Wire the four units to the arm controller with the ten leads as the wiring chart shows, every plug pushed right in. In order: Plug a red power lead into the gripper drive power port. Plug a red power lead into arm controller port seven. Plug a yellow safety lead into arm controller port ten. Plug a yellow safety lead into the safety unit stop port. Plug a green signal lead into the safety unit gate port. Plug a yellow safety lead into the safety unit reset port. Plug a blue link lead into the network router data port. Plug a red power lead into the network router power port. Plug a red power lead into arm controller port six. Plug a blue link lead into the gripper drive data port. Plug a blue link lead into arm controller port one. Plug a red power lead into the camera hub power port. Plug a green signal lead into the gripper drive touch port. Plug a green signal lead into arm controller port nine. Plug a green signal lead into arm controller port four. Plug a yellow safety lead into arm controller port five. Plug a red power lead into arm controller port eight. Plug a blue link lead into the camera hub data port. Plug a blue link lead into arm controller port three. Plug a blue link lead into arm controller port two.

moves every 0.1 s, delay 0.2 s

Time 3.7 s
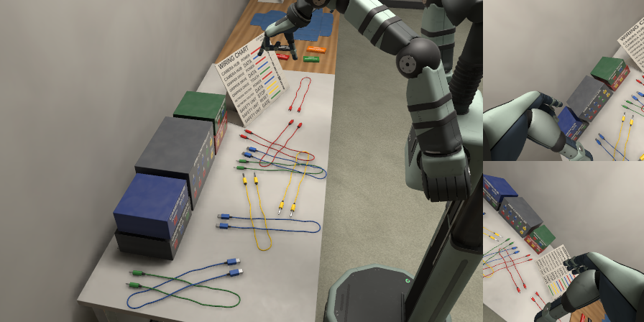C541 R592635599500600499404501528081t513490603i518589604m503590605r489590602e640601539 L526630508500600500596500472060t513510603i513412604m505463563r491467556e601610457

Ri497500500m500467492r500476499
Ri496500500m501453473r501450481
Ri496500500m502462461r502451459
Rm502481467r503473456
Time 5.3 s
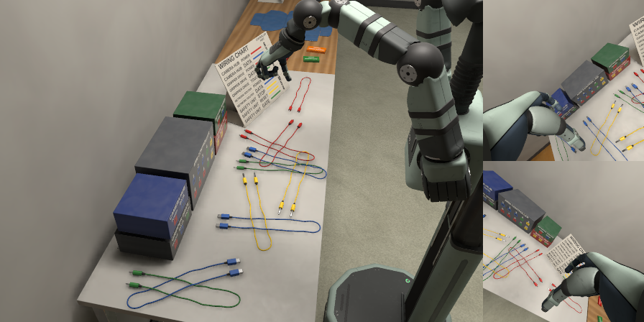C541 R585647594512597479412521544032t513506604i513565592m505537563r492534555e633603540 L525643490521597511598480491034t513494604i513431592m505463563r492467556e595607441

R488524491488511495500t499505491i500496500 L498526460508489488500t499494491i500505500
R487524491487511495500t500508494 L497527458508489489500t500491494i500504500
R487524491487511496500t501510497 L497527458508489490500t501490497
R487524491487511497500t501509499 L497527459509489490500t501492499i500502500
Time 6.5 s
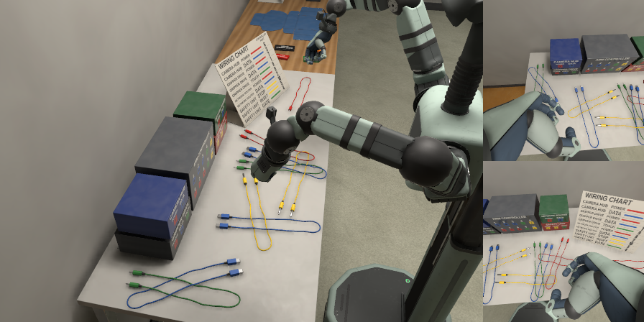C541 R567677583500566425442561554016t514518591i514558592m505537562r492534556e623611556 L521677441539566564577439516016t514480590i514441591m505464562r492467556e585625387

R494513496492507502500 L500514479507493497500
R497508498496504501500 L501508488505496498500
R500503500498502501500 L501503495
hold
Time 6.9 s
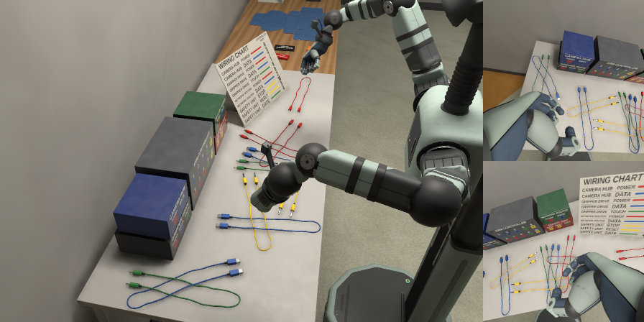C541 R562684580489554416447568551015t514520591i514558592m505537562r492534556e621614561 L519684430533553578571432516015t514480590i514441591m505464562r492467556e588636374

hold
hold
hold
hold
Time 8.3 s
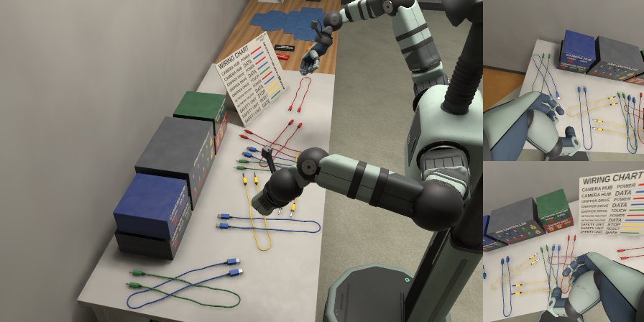C541 R561684580488553416447568551014t514520591i514558592m505537562r492534556e621615564 L520685429533552579571431516015t514480590i514441591m505464562r492467556e589638375

B504480510
hold
hold
hold
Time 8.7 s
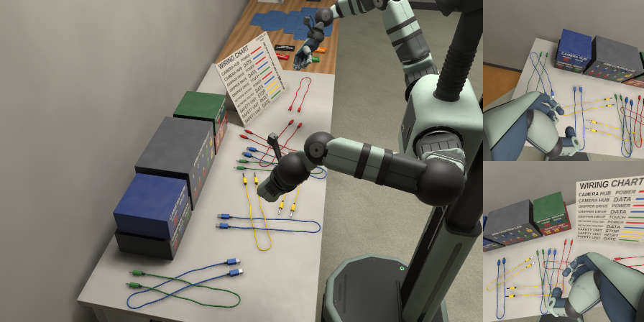C541 R557686593492552415444569547014t514520591i514558592m505537562r492534556e617615575 L523684441529553579570432520015t514480590i514441591m505464562r492467556e595638385

hold
hold
hold
hold
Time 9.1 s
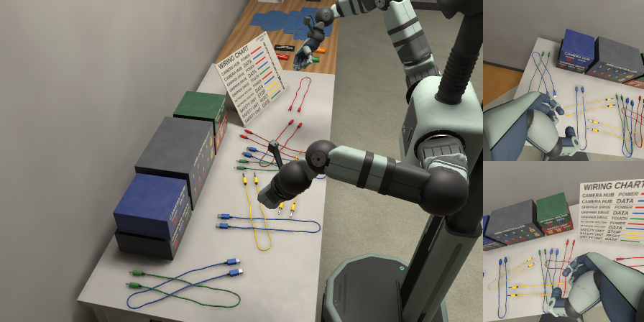C541 R557684588492554416444568548014t514520591i514558592m505537562r492534556e617614575 L523685435529552581570431519015t514480590i514441591m505464562r492467556e595638384

hold
hold
hold
L504503507499502501500
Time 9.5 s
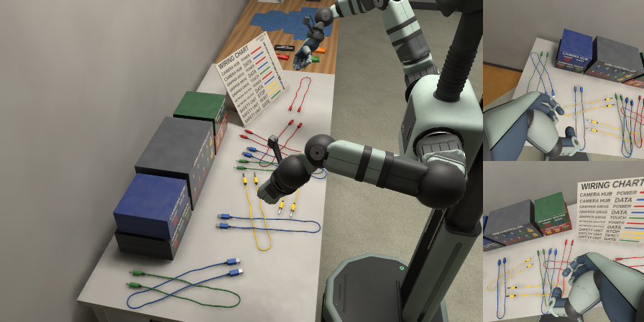C541 R557685591492553415444568548014t514520591i514558592m505537562r492534556e617615575 L523684438529553580570432520015t514480590i514441591m505464562r492467556e595638385

L508508517498504503500
L514514527496507505500
L519519535495509506500
L521522540495510507500
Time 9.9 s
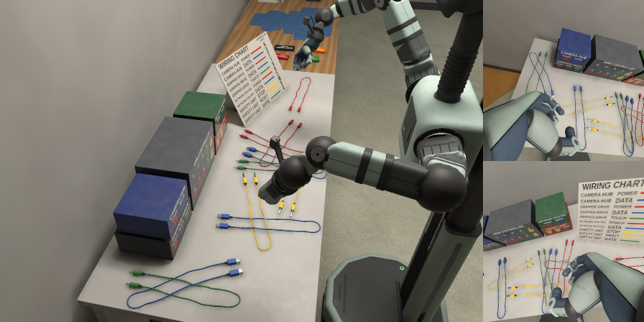C541 R557685590492553416444568548014t514520591i514558592m505537562r492534556e617615575 L524687440530554579572433518015t514480590i514441591m505464562r492467556e595638384

L521523542496511508500
L521523541497511508500
L521523541497510508500
L521523540497510508500
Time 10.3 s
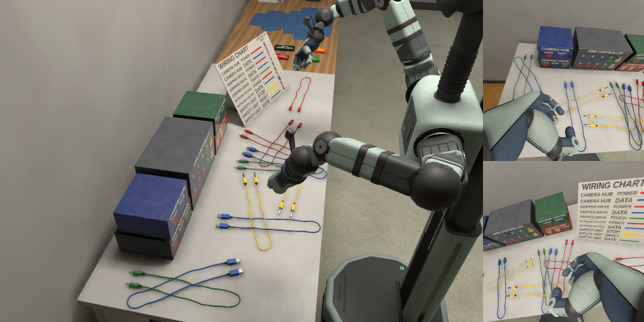C541 R557685590492553416444568548014t514520591i514558592m505537562r492534556e617615575 L533697457535563569581442511015t514480590i514441591m505463562r492467556e592638386

L521523540498510508500
L521522540499510509500
L521523541499510509500
L521523540500509508500
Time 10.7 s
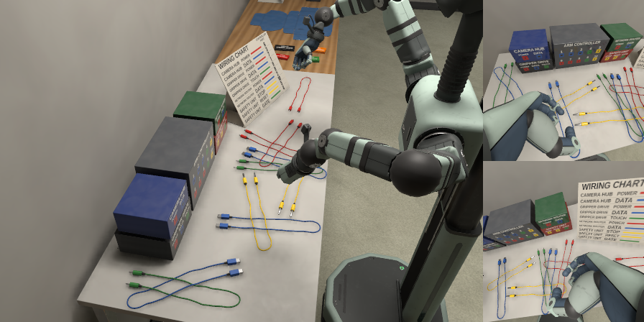C541 R557685590492553416444568548014t514520591i514558592m505537562r492534556e617615575 L542708475538571560588453500015t514480590i514441591m505463562r492467556e585636394

L521523540500509508500e473504535
L521523540500510508500
L521523540501510508500
L521523541502510509500
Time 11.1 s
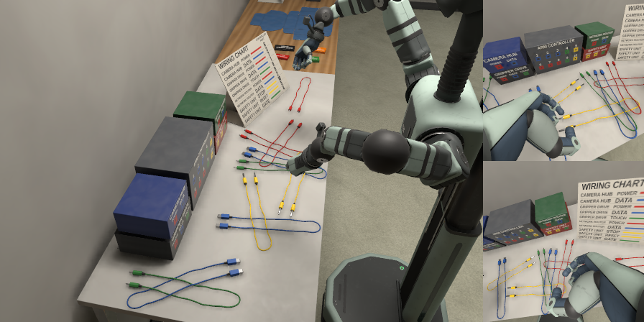C541 R557685590492553415444568548014t514520591i514558592m505537562r492534556e617615575 L552720496537577553593466485015t514480590i514441591m505463562r492467556e570636413

L521523540502510509500
L521523540502510508500
L521523540503510508500
L520523540504510508500
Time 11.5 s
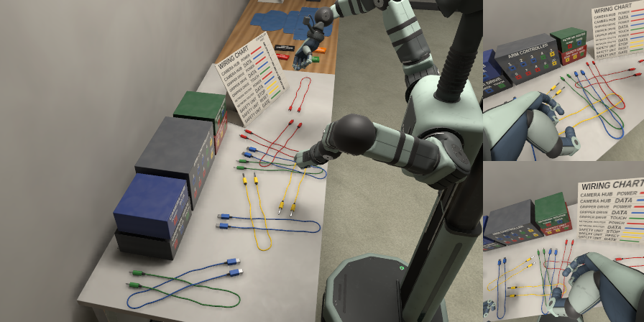C541 R557685590492553415444568548014t514520591i514558592m505537562r492534556e617615575 L559729512535580549593477472015t514480590i514441591m505463562r492467556e563640429

L520523539504510508500
L520522538505510508500e494533536
L519520534505509507500e497532531
L514516525503507505500e499524522
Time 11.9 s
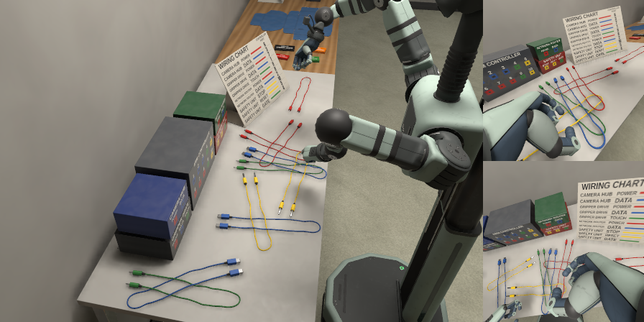C541 R557685590492553415444568548014t514520591i514558592m505537562r492534556e617615575 L569741533532582547589491455015t514480590i514441591m505463562r492467556e557654453

L509509515502505504500e501515515
L505504507
hold
hold
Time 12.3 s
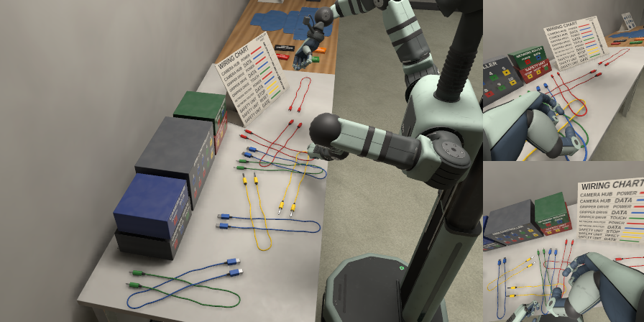C541 R557685590492553415444568548014t514520591i514558592m505537562r492534556e617614575 L574747543531582548584499446015t514480590i514441591m505463562r492467556e557661460

hold
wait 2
L500499498
hold
hold
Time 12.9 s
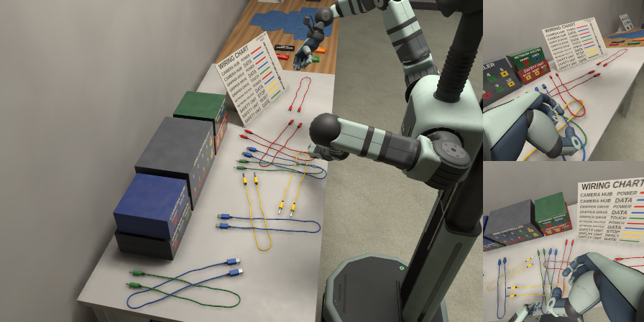C541 R557685590492553415444568548014t514520591i514558592m505537562r492534556e617615575 L574748543531582548584500446015t514480590i514441591m505463562r492467556e557661460

hold
B501497500
B504491500
B508481500
B511471500
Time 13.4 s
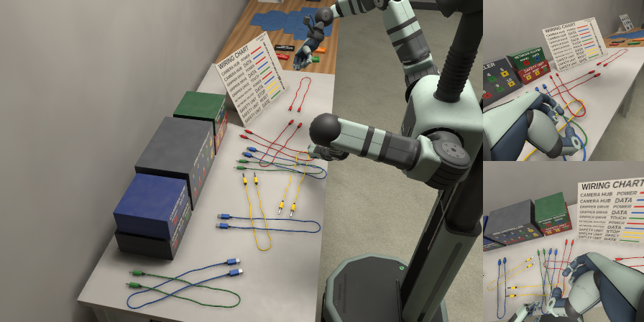C541 R557685590492553415444568548014t514520591i514558592m505537562r492534556e617615575 L574748543531582548584500446015t514480590i514441591m505463562r492467556e557661461

B515463500
B518456500
B520450500
L501500500 B522447501
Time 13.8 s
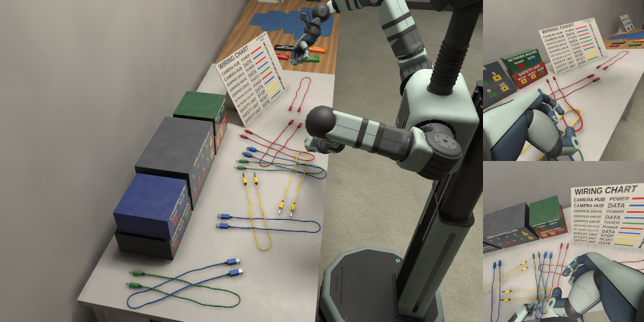C541 R555685602492553416444568548014t514520591i514558592m505537562r492534556e615615588 L572747556531582548584500446015t514480590i514441591m505463562r492467556e555661473

B523445501
B522444500
B522445500
B521449501
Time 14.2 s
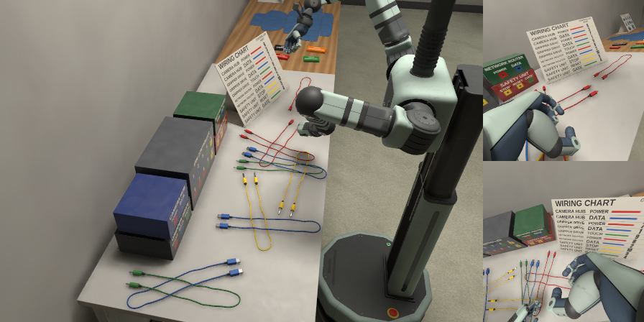C541 R550685628492553415444568547014t514520591i514558592m505537562r492534556e610615613 L567748581531582548584500446015t514480590i514441591m505463562r492467556e551661498

B518455501
L500499496501500500500 B515461500
L501498496 B513469500
B510478500
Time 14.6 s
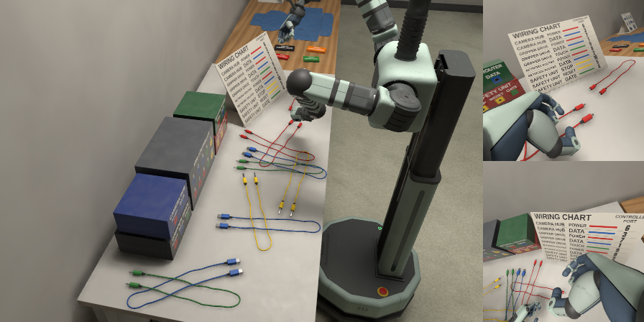C541 R546685655493553415444568547014t514520591i514558592m505537562r492534556e606614641 L563748608531582548584500446015t514480590i514441591m505463562r492467556e546661526

B505487500
hold
hold
hold
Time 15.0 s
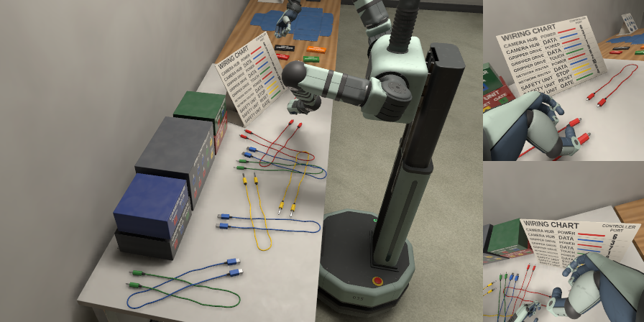C541 R544685664493553415444568547014t514520591i514558592m505537562r492534556e604614647 L561748617531582548584500446015t514480590i514441591m505463562r492467556e545661533

hold
hold
hold
hold
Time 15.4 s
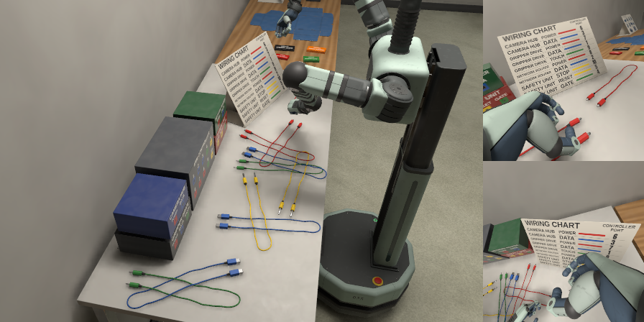C541 R545684662492553416444568548014t514520591i514558592m505537562r492534556e604614648 L562747616531582549585500447015t514480590i514441591m505463562r492467556e545661533

hold
hold
hold
L502502498
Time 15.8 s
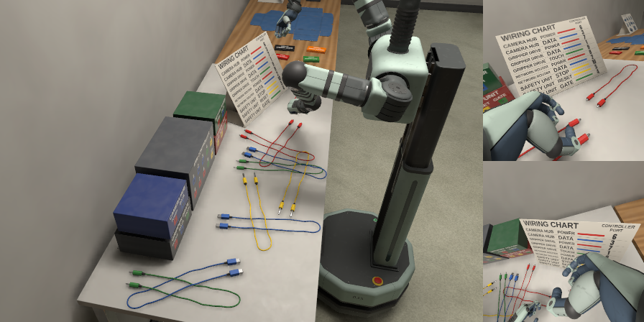C541 R544685663492553415444568547014t514520591i514558592m505537562r492534556e604615648 L562748617531582548584500446015t514480590i514441591m505463562r492467556e545661533

L503506497
L504509497
L503511496
L502510496
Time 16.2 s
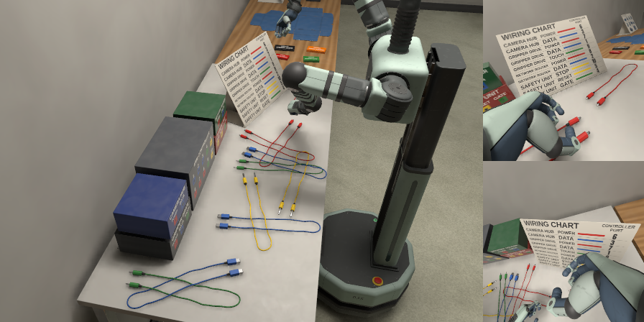C541 R544685663492553415444568547014t514520591i514558592m505537562r492534556e604615648 L562749616531582548585500447015t514480590i514441591m505463562r492467556e545662533

L502507498
L501503499
L501501499
hold
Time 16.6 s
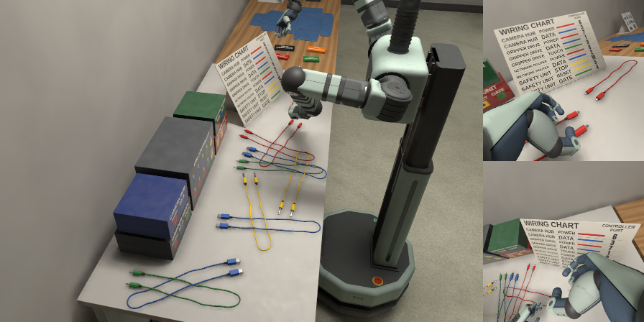C541 R544685663492553415444568547014t514520591i514558592m505537562r492534556e604615648 L563754615531582549584500446015t514480590i514441591m505463562r492467556e544666534

hold
L495504503
L489510508
L485515513
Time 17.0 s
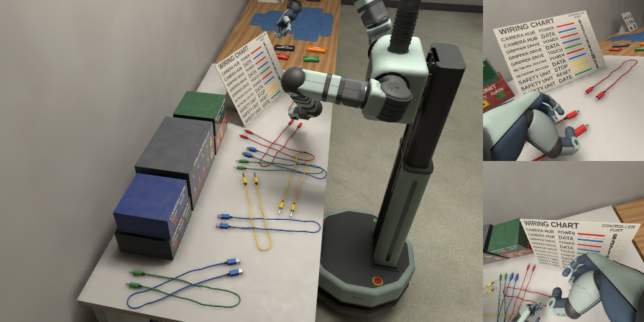C541 R544685663492553415444568547014t514520591i514558592m505537562r492534556e604615648 L562755616531582549585500447015t514480590i514441591m505463562r492467556e544667534

L482518515
L485521512
L491521506
L497518502
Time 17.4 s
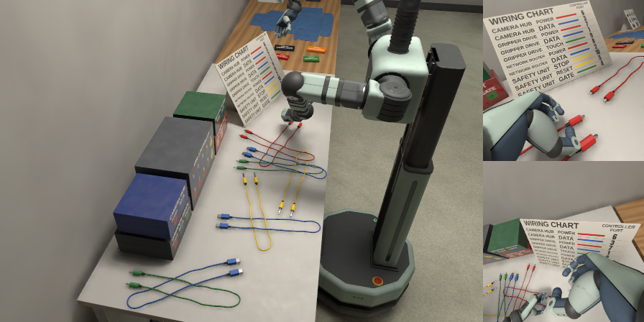C541 R544685663492553415444568547014t514520591i514558592m505537562r492534556e604615648 L555762621531582548584500446015t514480590i514441591m505463562r492467556e545672537

L500514500
L501509499
L501505499
hold
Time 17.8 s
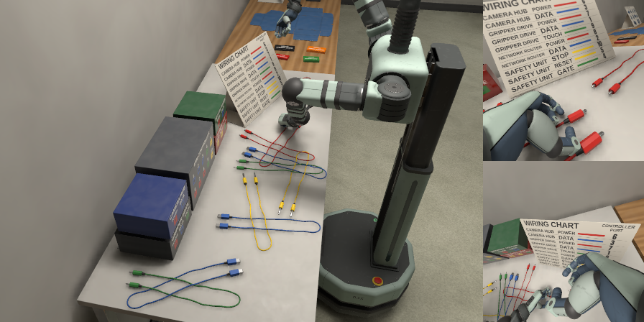C541 R544685663492553415444568547014t514520591i514558592m505537562r492534556e604614648 L553769623531582548584500446015t514480590i514441591m505463562r492467556e546679539

L501501498
hold
L501500499
hold
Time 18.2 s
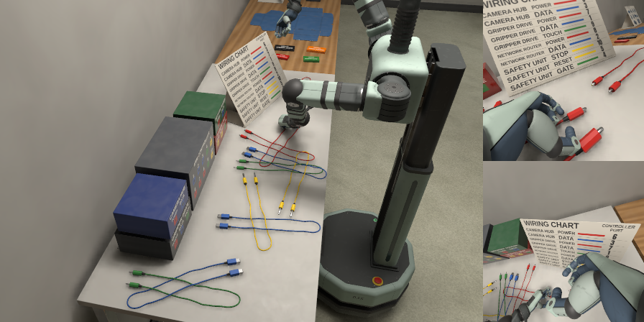C541 R544685663492553415444568547014t514520591i514558592m505537562r492534556e604614648 L553770623531582549584500446015t514480590i514441591m505463562r492467556e546680540

hold
L501501499
L501502499
Lt499500501
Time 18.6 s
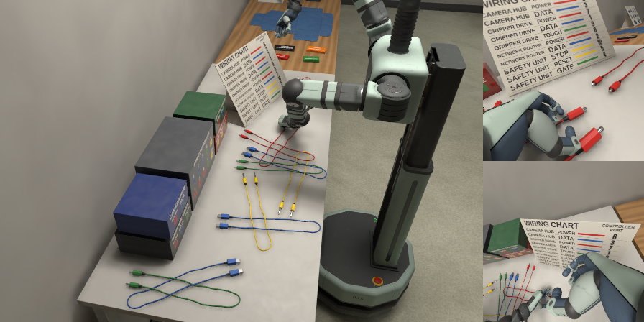C541 R544685663492553415444568547014t514520591i514558592m505537562r492534556e604615648 L553770623531582548584500446015t515480590i514441591m505463562r492467556e546680540

L501501499
hold
hold
L501500499
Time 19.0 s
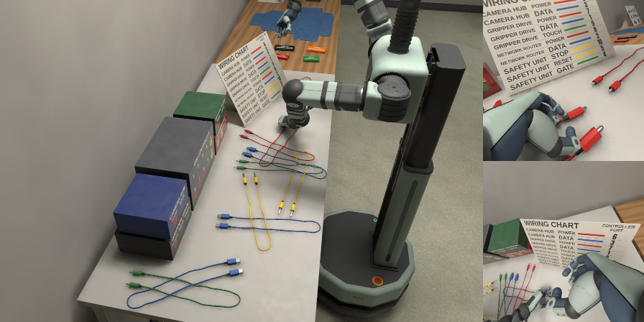C541 R544685663492553415444568547014t514520591i514558592m505537562r492534556e604615648 L553770623531582548584500446015t515480591i514441591m505463562r492467556e546680540

L501499499t499498499i500501500
Lt500495499i500504500
hold
Li500504501
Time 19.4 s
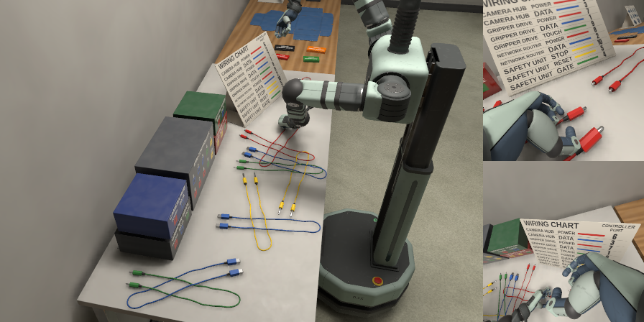C541 R544685663492553415444568547014t514520591i514558592m505537562r492534556e604615648 L553770623531582548584500446013t514478591i514443591m505463562r492467556e546680540

Lt500498500i500504500
Li501505500
Lt500498500i501505500
Lt500498500i501505500
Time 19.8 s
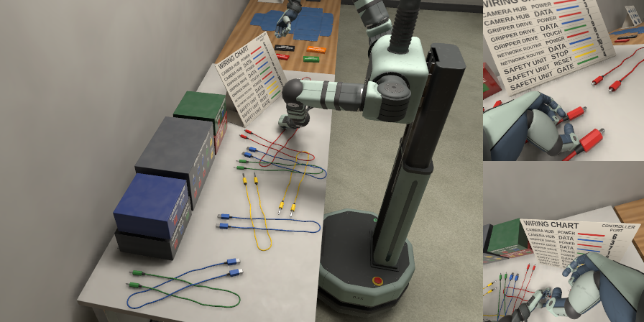C541 R544685663492553415444568547014t514520591i514558592m505537562r492534556e604615648 L553770623531582549585500447006t515474590i515448592m505464562r492467556e546680540

Lt500497500i500505500
Li500505500
Lt500497500i501505500
Lt500496500i501505499
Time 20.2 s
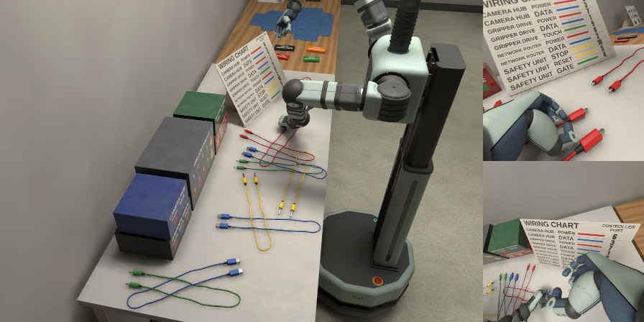C541 R544685663492553415444568547014t514520591i514558592m505537562r492534556e604614648 L553770623531582549585500447001t515472590i515453592m505464562r492467556e546680540

Lt500501500i500501500
Lt500496498i500504498m500500499r500500499
Lt501492496i501508495m500500497r500500497
Lt501489495i502510494
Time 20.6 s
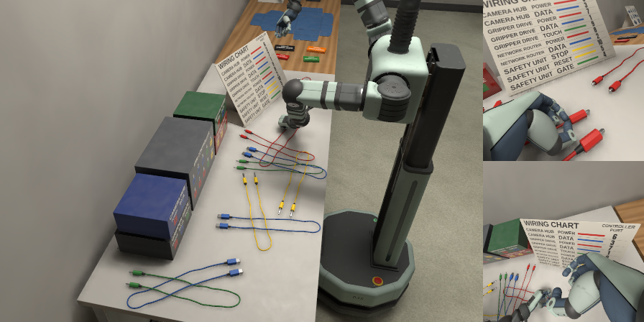C541 R544685663492553415444568547014t514520591i514558592m505537562r492534556e604614648 L553770623531582549585500447000t515471591i516456592m505464562r492467556e546680540

Li501510493m500500497r500500497
L501498499m500500497r500500498
L501496499r500500498
L500492499t502489494m500500497r500500498
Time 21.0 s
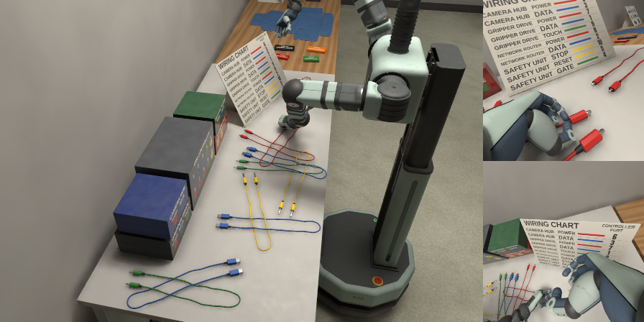C541 R544685663492553415444568547014t514520591i514558592m505537562r492534556e604614648 L553770623531582549584500447000t514470591i517456592m505463559r492466552e546680540

L500488499t501492496i501508495r500500498
L501483499t501495498i500506497m500500497r500500498
L501481499r500499498
L501485499m500499498
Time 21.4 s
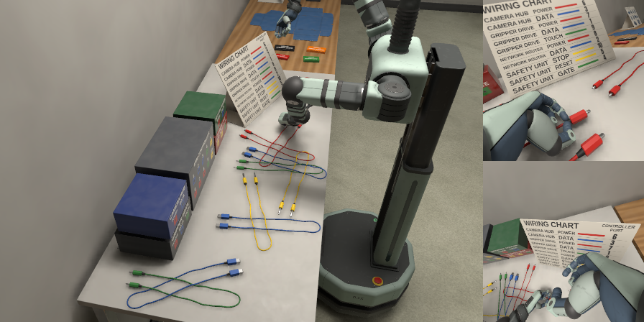C541 R544685663492553415444568547014t514520591i514558592m505537562r492534556e604615648 L553766623531582549585500447000t514470591i516456592m505463556r492466550e546678539

L501489499t501494497i501506496r500499499
L501494500
hold
L501499499
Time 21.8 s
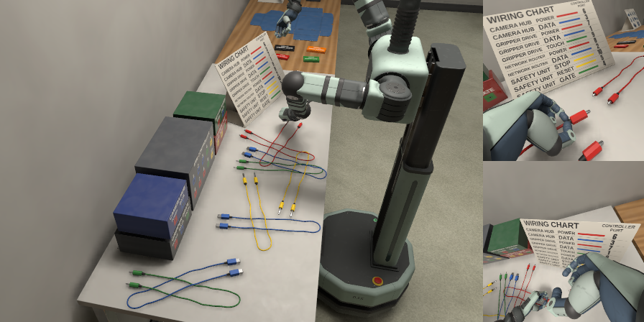C541 R544685663492553415444568547014t514520591i514558592m505537562r492534556e604615648 L553761623531582549585500447000t514470591i516457592m505462553r492465548e545672538

hold
L501498498
L502495494500503500500
L504490489500506500500
L507482482500511500500e495484480
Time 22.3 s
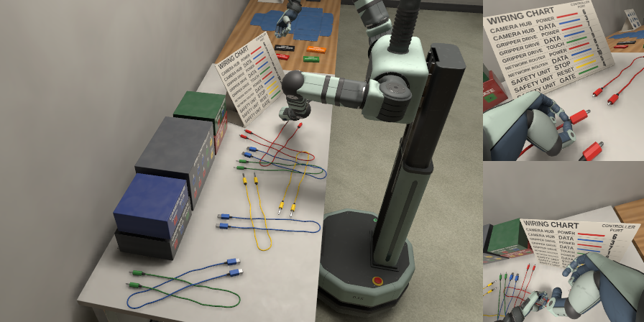C541 R544685663492553415444568547014t514520591i514558592m505537562r492534556e604615648 L554760622531582548584500446000t514470591i516456592m505462553r492465548e545672538

L510475476500515500500
L510474472501517500500r500499500
L509476472501518499500t501492496i502507495r500499499
L507480473500518499500t501491496i502508495
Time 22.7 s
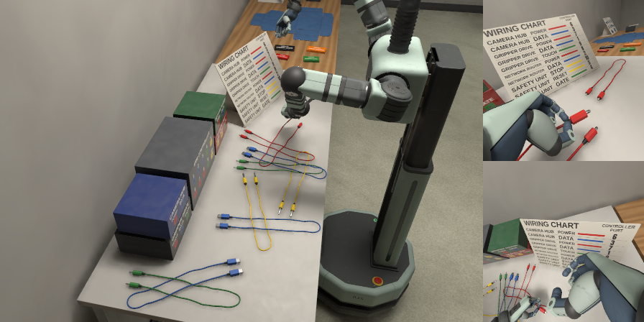C541 R544685663493553415444568547014t514520591i514558592m505537562r492534556e604614648 L558750612540582541570501429000t514470591i516456593m505462553r492465548e543661527

L506484473500518500500t501490495i502509494
L505485473500518500500i502510493
L504485473500518499500i502509494
L504487473500518499500i502510493
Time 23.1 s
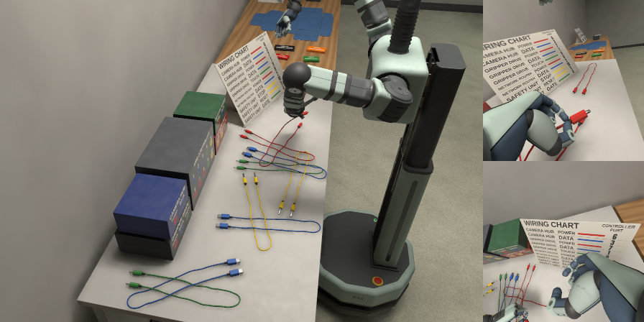C541 R544685663492553415444568547014t514520591i514558592m505537562r492534556e604615648 L560743601549582530551501414000t514470591i516456593m505462553r492464547e544655519

L503489473500518500500t502488494i502511492
L500490472500518500500
L497492471500517499500
L495493471500517499500
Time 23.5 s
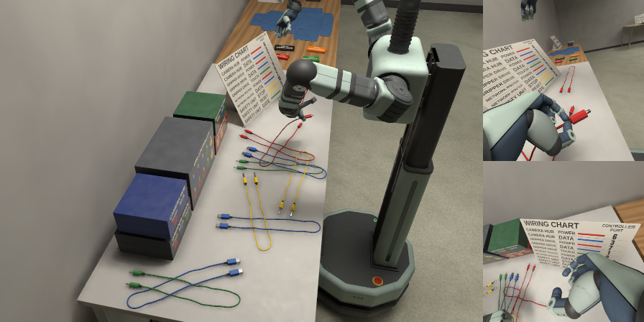C541 R544685663492553415444568547014t514520591i514558592m505537562r492534556e604615648 L562737587556582513522500402000t514470591i516456593m505462553r492464547e546647510

L495494471500518500500
L496494470500518500500t502490495i502510494m500500499
L496494471500518500500t501491495i501509494
L494497471500518500500t501490495
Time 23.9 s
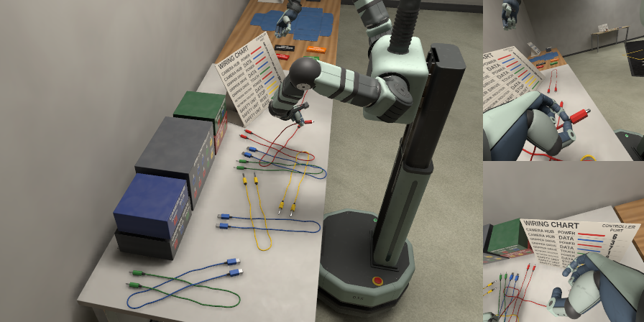C541 R544685663492553415444568547014t514520591i514558592m505537562r492534556e604615648 L560735576557582500498501400000t514470591i516456593m505462553r492464547e547645507

L492501471499518500500t501491495
L489505471499518499500t501492496i500507495
L487508471500519499500t501491496i500508495
L487509470500518500500
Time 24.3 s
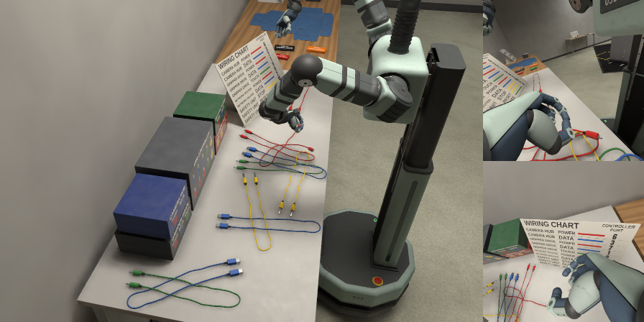C541 R544685663492553415444568547014t514520591i514558592m505537562r492534556e604615648 L555735561555582482468500405000t514467590i518459591m505462552r492464547e548644509

L487509470500518500500t502490495i501508494
L486510471500518500500
L486513472500518500500
L484517472500518500500t502495498i501504497m500499499r500499499
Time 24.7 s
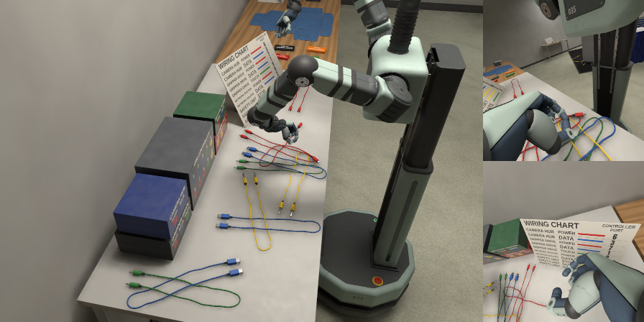C541 R544685663492553415444568547014t514520591i514558592m505537562r492534556e604615648 L548740547548582467443501418000t513467590i516459592m505462552r492464547e546647515

L482520473500517500500t501498499i500501498m500499500
L481523474500516501500t501498499m500500502r500500501
L481524475500515501500i500501499m500501504r500501503
L484522479500513500500
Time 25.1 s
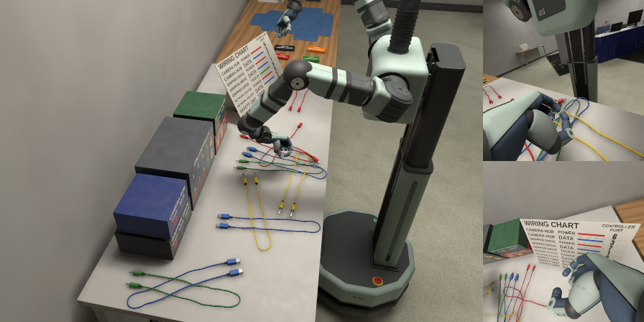C541 R544685663492553415444568547014t514520591i514558592m505537562r492534556e604615648 L540748535537582456423501436000t514467590i516458591m505462552r492463546e544656522

L488520483500509500500m500501503r500501503
L491519487499505501500
L494517490499503501500
L495516492
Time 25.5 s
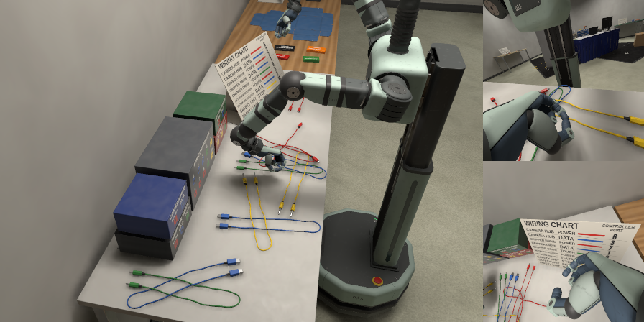C541 R544685663492553415444568547014t514520591i514558592m505537562r492534556e605614648 L533758527531582451415500447000t514467590i517458591m505463556r492465550e542668525

L496516493500501500500
L496516492
L496515493500501500500
L497511494
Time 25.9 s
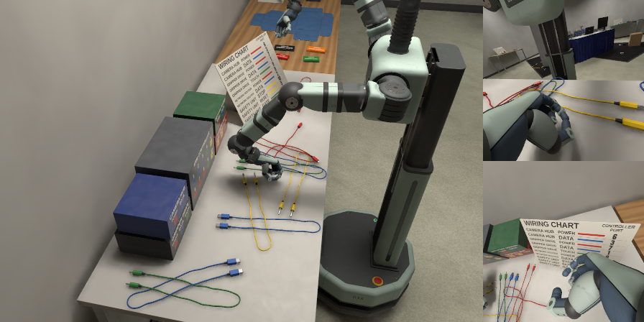C541 R544685663492553415444568547014t514520591i514558592m505537562r492534556e605614648 L531765524530581450414500449000t514467590i517458591m505463557r492465550e542674524

L499507496501501501500
hold
L501500499
hold
